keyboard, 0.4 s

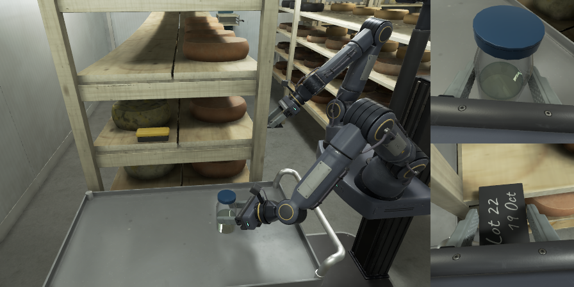R 234 508 1087, -71 70 -7, -4 6 100, 65. L 37 651 697, -79 43 45, 49 0 87, 68. Camera 1569, 0 49 87, 100 0 0

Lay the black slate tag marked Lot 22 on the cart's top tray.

R> d43 r2 s79 i1 q4 x10 L> x10
